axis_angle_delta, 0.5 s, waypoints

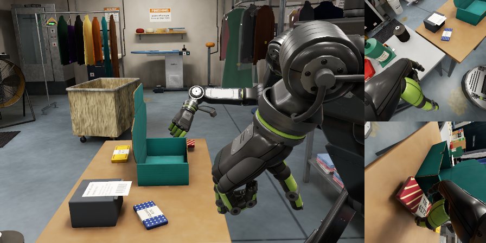R 325 -525 34, 48 -22 -85, 41 91 -1, 35, tips 16 12 124, 15 79 125, 6 44 64, -9 41 57, -21 41 52. L 482 259 226, -36 -4 -93, -73 63 26, 62, tips 15 5 124, 16 -99 125, 6 -43 74, -10 -40 66, -21 -39 60. Base. Camera 713 570 458, -35 -90 -28, -93 37 -2

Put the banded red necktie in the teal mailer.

right position: 0.8 -2.6 5.6; rotation: -0.10 0.41 -0.91 27.1; gripper: 2.0; thumb: 0.1 1.9 -0.3; index: 0.2 -1.8 -0.3; middle: 0.0 0.2 -0.2; ring: -0.1 0.1 -0.1; little: 0.0 0.1 -0.1
left position: 0.0 0.0 0.0; thumb: 0.0 0.0 0.0; index: 0.0 0.0 0.0; middle: 0.0 0.0 -0.1; ring: 0.0 0.0 0.0; little: 0.0 0.0 0.0
